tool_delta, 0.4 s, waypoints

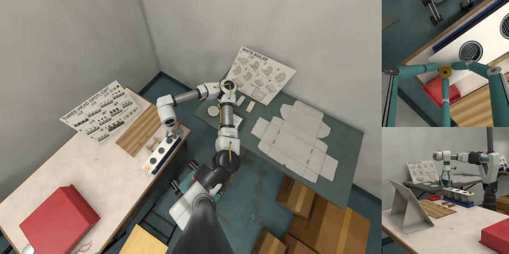R -118 860 279, 0 100 0, -98 0 18, 28, tips 0 -21 199, 17 10 200, -18 11 200. Base. Camera 987, 0 93 36, 100 0 0

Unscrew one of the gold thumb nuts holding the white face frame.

R500500500500500625503t500499501i502500500m499501500
